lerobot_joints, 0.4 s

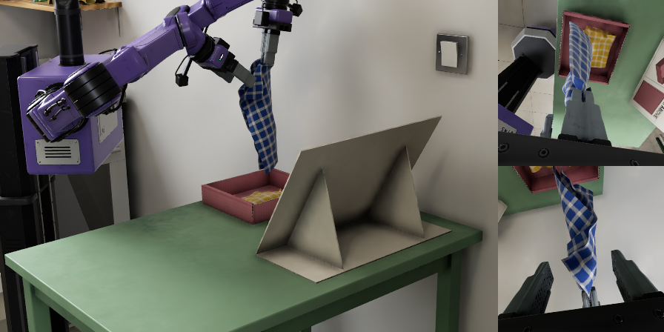R joints 124 56 88 124 -70 -65 54, 480 -60 326, 59 52 -62, -66 75 0, 76. L joints 123 -8 75 24 17 -151 -37, 547 -2 362, -15 -14 -98, 66 -75 1, 3. Torso joints 664. Base. Camera 656 -2018 685, -8 96 -28, 100 7 -3
{"right_j1.pos": 123.7, "right_j2.pos": 55.7, "right_j3.pos": 87.6, "right_j4.pos": 124.5, "right_j5.pos": -70.2, "right_j6.pos": -65.3, "right_j7.pos": 54.1, "right_grip.pos": 81, "left_j1.pos": 123.1, "left_j2.pos": -8.2, "left_j3.pos": 74.6, "left_j4.pos": 24.0, "left_j5.pos": 17.4, "left_j6.pos": -151.2, "left_j7.pos": -36.9, "left_grip.pos": 3, "t1.pos": 664.3, "forward.pos": 0.0, "left.pos": 0.0, "turn_left.pos": 0.0}

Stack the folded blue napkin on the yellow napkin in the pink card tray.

{"right_j1.pos": 123.6, "right_j2.pos": 56.5, "right_j3.pos": 87.9, "right_j4.pos": 125.2, "right_j5.pos": -70.0, "right_j6.pos": -64.1, "right_j7.pos": 54.7, "right_grip.pos": 86, "left_j1.pos": 122.8, "left_j2.pos": -9.3, "left_j3.pos": 74.9, "left_j4.pos": 22.1, "left_j5.pos": 18.8, "left_j6.pos": -153.8, "left_j7.pos": -37.9, "left_grip.pos": 0, "t1.pos": 664.3, "forward.pos": 0.0, "left.pos": 0.0, "turn_left.pos": 0.0}
